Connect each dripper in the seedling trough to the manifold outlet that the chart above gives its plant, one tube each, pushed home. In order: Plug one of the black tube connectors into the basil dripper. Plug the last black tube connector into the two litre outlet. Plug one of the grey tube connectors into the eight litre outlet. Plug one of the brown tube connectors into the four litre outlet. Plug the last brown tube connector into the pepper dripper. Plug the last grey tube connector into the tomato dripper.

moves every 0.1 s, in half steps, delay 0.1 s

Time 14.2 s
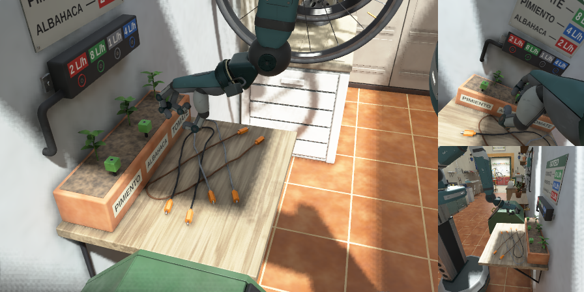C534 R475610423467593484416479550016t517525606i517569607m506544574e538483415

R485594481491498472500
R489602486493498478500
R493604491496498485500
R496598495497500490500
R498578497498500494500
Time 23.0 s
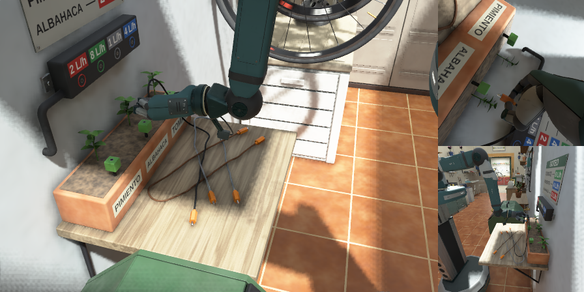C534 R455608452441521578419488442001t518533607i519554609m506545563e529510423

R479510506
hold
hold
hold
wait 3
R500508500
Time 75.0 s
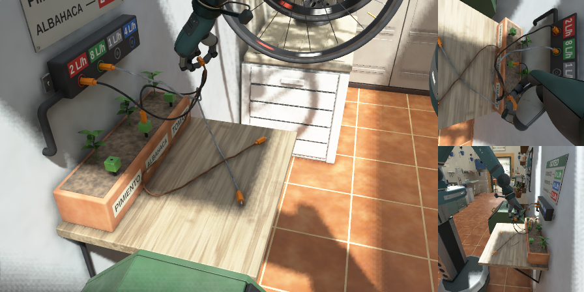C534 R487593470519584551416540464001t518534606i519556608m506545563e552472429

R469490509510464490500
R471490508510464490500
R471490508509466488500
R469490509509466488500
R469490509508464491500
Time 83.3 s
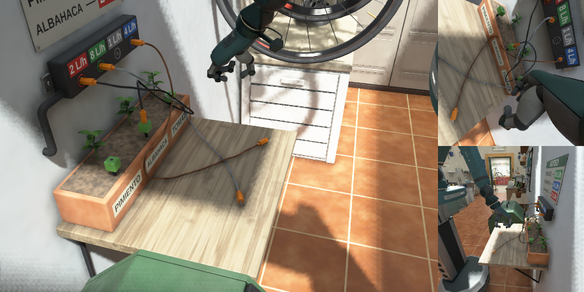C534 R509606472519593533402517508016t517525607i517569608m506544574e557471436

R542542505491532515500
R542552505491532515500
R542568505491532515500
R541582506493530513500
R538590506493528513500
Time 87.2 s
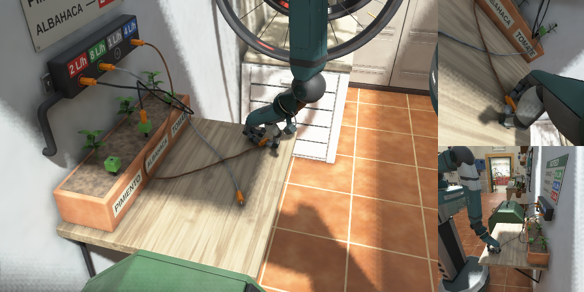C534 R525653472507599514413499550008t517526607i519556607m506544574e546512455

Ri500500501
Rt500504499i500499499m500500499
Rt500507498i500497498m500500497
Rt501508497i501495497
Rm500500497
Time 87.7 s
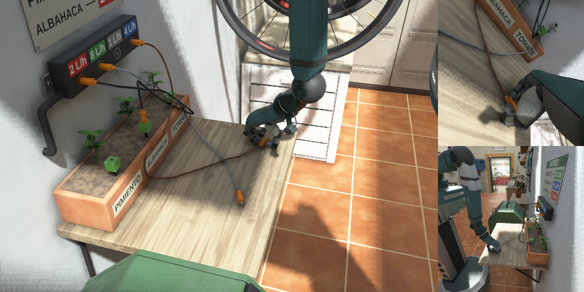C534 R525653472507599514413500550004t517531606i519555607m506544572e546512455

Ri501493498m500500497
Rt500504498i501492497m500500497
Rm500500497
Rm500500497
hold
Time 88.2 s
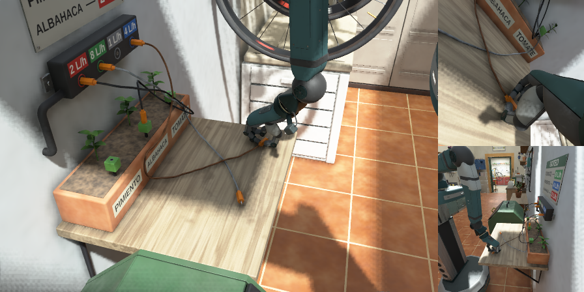C534 R525653472507599514413500550002t518532607i519556608m506544567e546512455

R500498500t501506496i503488494m500500497
R500486500t501507495i503488493m500500497
R498470497500498500500t500506496i502488494
R493456491500496500500i503489494m500501498
R486446483500494500500t499502498i501492496
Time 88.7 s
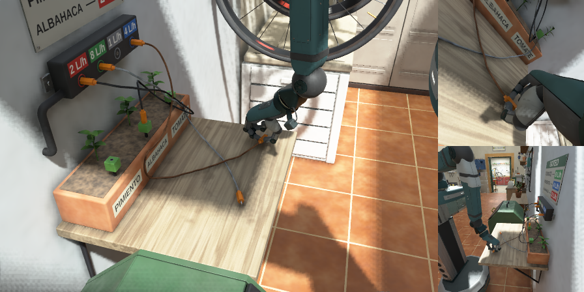C534 R525647471507599514413500549001t518533607i519555609m506544564e547506454

R483438478500494500500t500500498i501493496
R484440479500494500500t500501497i502492495
R486454483499494498500t499501498i501493496
R490472490i501494496
R495488496
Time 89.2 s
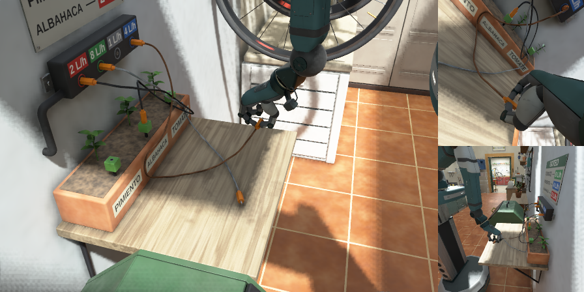C534 R521633466507599514410500544003t518531606i519554608m506545563e548493447

hold
hold
R486490488499504511500
R470480475496510521500
R460474468492514526500
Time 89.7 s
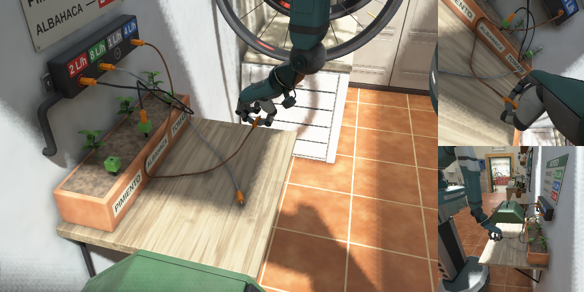C534 R517631464500599512412494547003t518531606i519554608m506545563e547492445

R455470464491516530500
R452470461489514534500
R454470460489514534500
R453472463486512534500t500503498i502493495
R453472463483512534500t500505497i502492494
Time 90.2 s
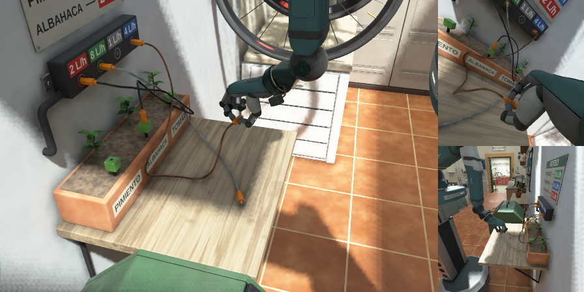C534 R504623454472596503424475560003t518532606i519554608m506545563e542491438

R453472463483510534500t500506497i501490493
R453472463483508534500t500506496
R453474463480508533500t500507496i499488492
R455476464479506532500t501507495
R456480466479506532500
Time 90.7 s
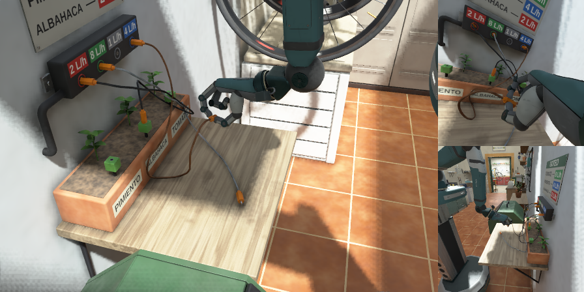C534 R490615444444583491439466572001t517533607i521555608m506545563e537494431

R456484466477504533500
R455486464476504531500
R456490466477502528500
R456492466475502530500t500505496i501490493
R457494468475500530500t501506496i502489492
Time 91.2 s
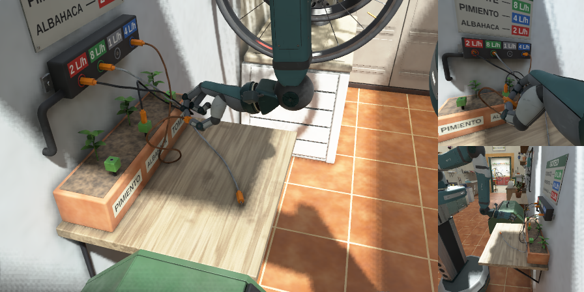C534 R478610434423560477451468581002t518533607i520555609m506545563e532502425

R457496468474500528500t501504496
R457498468474498528500t500501498i500492494
R457498468474498528500t500502497
R457498468472496527500t499501498
R457498470472496527500t499500499i500494496
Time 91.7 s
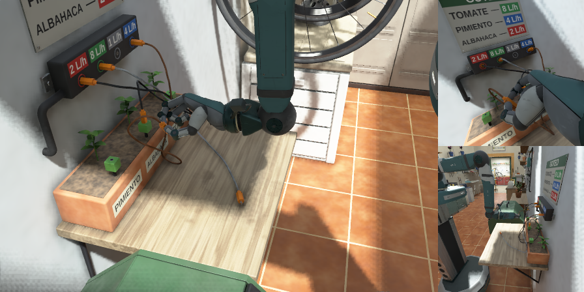C534 R465608425412531464456478587002t519532607i520554608m506545563e527513419

R458498469471494525500
R458500469471494525500t499502498i500493496
R457500470473492524500t499502498i501494496
R458500472473492521500
R458500475475492520500
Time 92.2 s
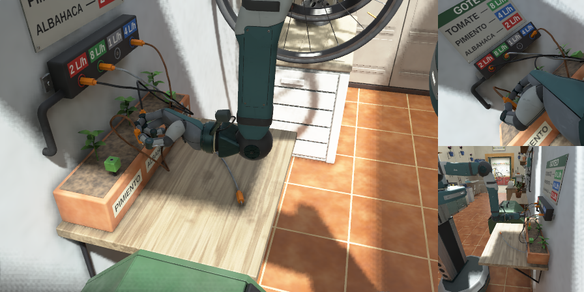C534 R453607416411500453454491588003t518531607i519554607m506545563e525525413

R453506486479494516500t500503498
R452514497487496510500t500504497i502492495
R457518506t500505497
R464516513t500506497i502490494
R480508510500502500500t500507496i501489493
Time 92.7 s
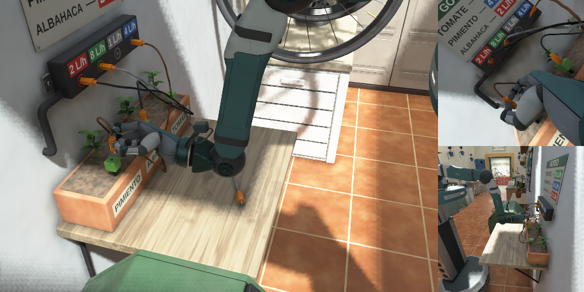C534 R441610415414487451451496587002t518532607i520554608m506545563e525536411

Rt500507495i501488491
R500500503t500505496i502490493
Rt499501497i501493495
Rt499500498i501494496
hold
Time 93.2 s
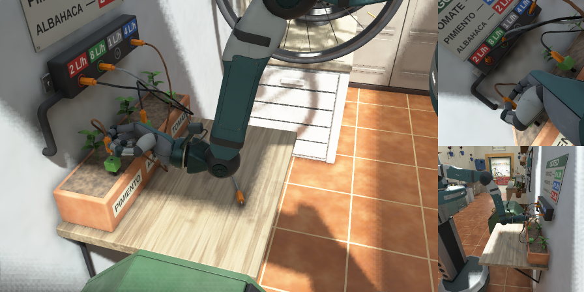C534 R441610415413487452452496587003t519532607i519554607m506545563e525537411

hold
hold
R498508501
R497518502
R498518501
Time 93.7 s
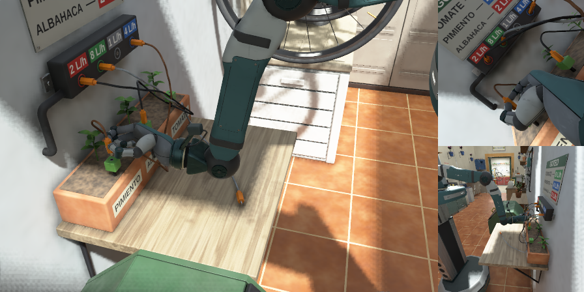C534 R440612416413487452452496588003t518531607i519554607m506545563e525539411

R500512500
R500506500
hold
hold
hold
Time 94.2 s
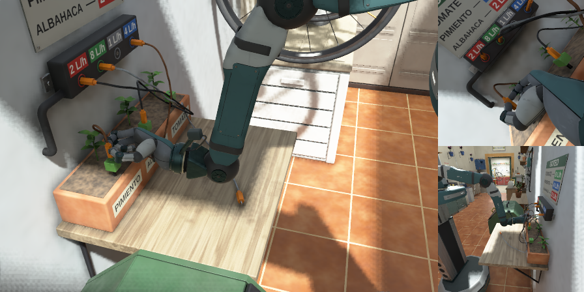C534 R440614416413487452452496588003t518531607i519554607m506545563e526541411

hold
R502504499t499504497i502492495
R503508498t499505497
R503510498
R502510499t499506496i500490493
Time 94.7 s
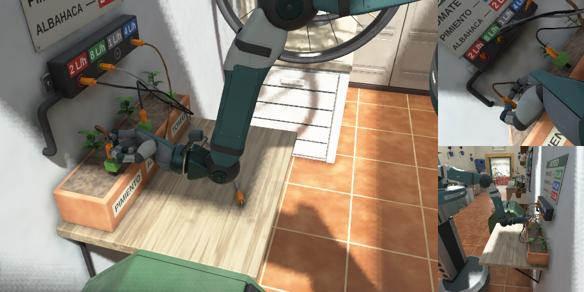C534 R441615415413487452452496587003t519532607i521554608m506545563e526542411

R499512498t499508495i500488492
R499514498t499509494i500487490
R500514497t499511493i501485489
R500516497t499512492i502483488
Rt499513491i503483487
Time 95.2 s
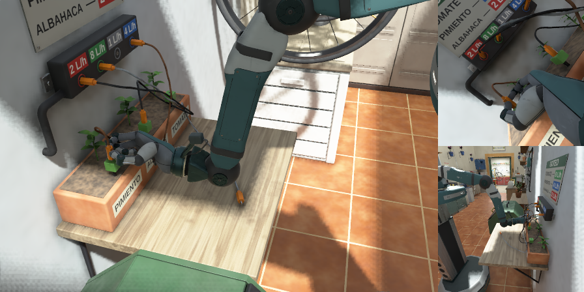C534 R440616415414487451452496587002t520533607i519555608m506545563e526543411

R503514498i503483488
hold
R503514498499500498500
hold
hold
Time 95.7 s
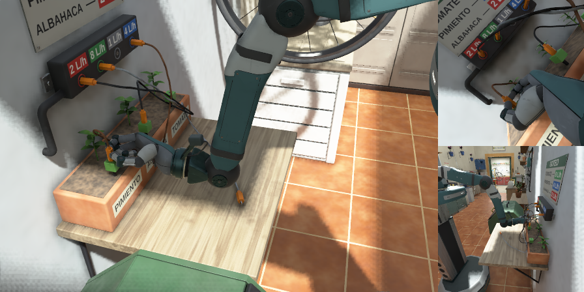C534 R440617415414487451452496587001t520533607i519555608m506545563e526544411

hold
R503508500
R503510500t498512492i503482486
hold
hold
hold
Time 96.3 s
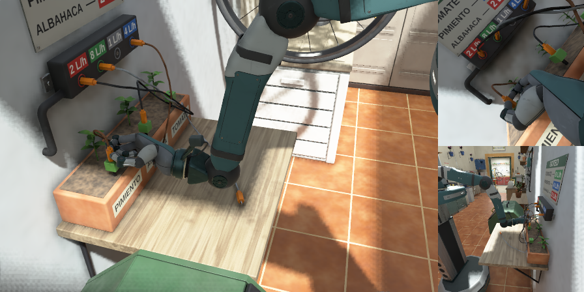C534 R441617415414487451452496587001t520534607i520555609m506545563e526544411

R503504500
R501500502
R501496502
R501494502
R500494503
hold
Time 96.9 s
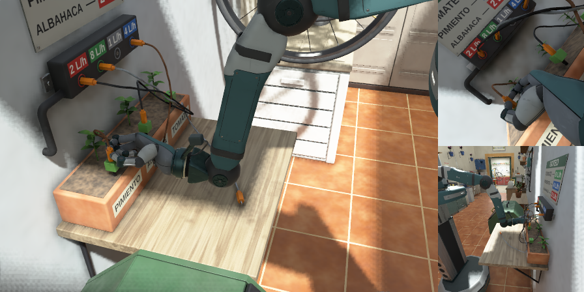C534 R441617415413487452452496587001t519534607i519555609m506545563e526543411

hold
Rt499509496i502486490
Rt500503498i501495497
Rt500499500i500501500
Rt501496501i500503500
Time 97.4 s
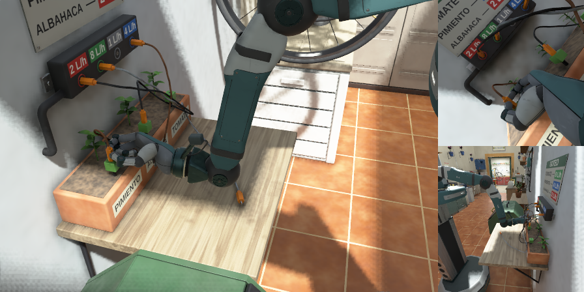C534 R441616415413487452452496587002t518533607i520555609m506545563e526543411

Rt500494501i499505500
Rt499489499i498515499m500499505
Rt499492499i498512499m500499506
Rt499498498m500500506
R506500501t499502500i499501500m500500506
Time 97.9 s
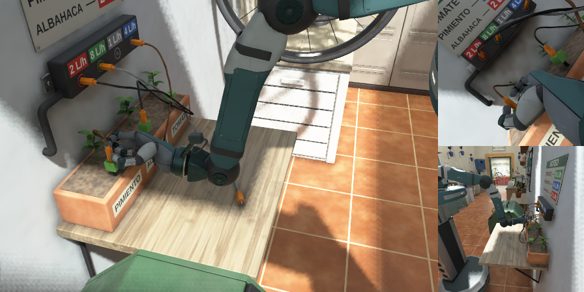C534 R440616415413487452452496588019t518522607i518569608m506544568e526543411

R525502509502502499500m500500505
R546500517503504498500m500499504
R566492510511504491500m500500502
R576486497518504484500
R575484492522504480500
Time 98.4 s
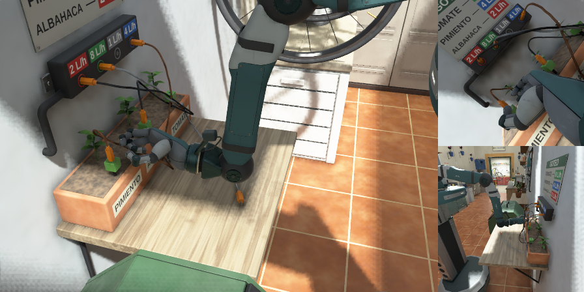C534 R452615418411494454454494589016t517525607i517569608m506543574e525534414

R568488493527502476500
R555494495528502473500
R542500498528500473500
R536502500528500473500
R535502503528498473500
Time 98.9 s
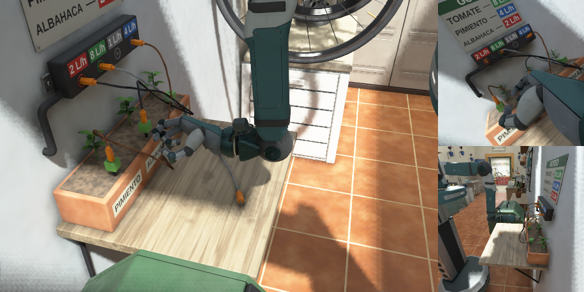C534 R467615417413526458453483587016t517525607i517569608m506544574e526519416

R535502503528496473500
R535504503526496475500
R534504504526494475500
R534502504526494472500
R535502503526492472500
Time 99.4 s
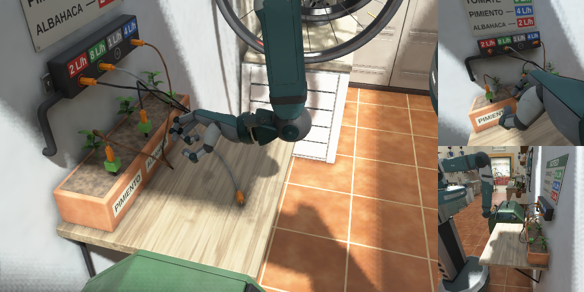C534 R477617419425556466445474579016t517525607i517569608m506544574e528508417

R535504503525490473500
R532504503523490472500
R531504504523488472500
R534504504522488473500
R534504504522486473500
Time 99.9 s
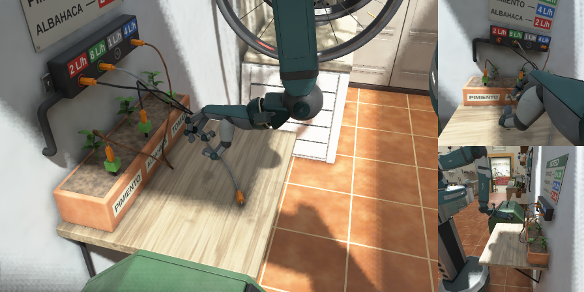C534 R487619420445580475431473567016t517525607i517569608m506544574e532497418

R534506504522484473500
R534506504521484471500
R532510505521482471500
R534518504519480472500
R534534504518480474500
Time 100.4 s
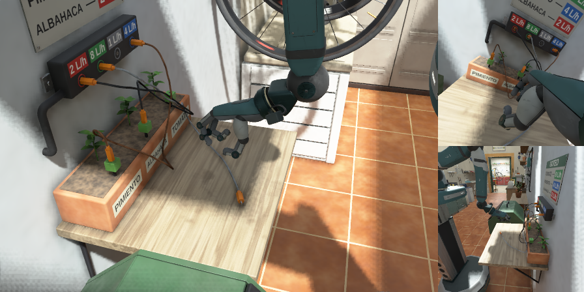C534 R498622422471595487415481550016t517525607i517569608m506544574e535490419

R532548505516480472500
R532564505515480473500
R531574504514480476500
R522566503511484481500
R515548503507488487500
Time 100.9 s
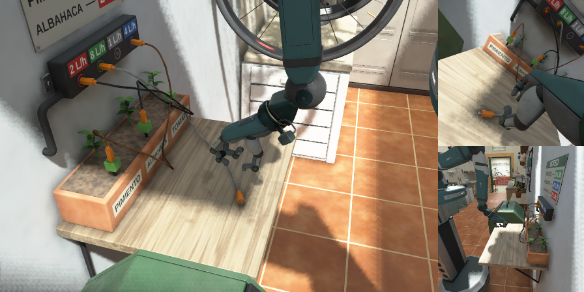C534 R507638423495600498405496531016t517525607i517569608m506544574e531500421

R510524503
R506508501500498497500
R500500500
hold
hold
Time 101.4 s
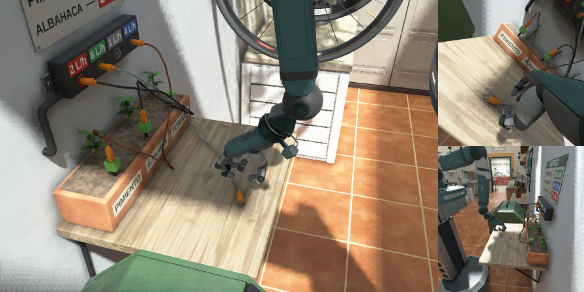C534 R509643424500600500404500527016t517525607i517569608m506544574e531502422

hold
hold
R498516491500498500500
R495534484500496500500
R493538485500496500500
R497532490
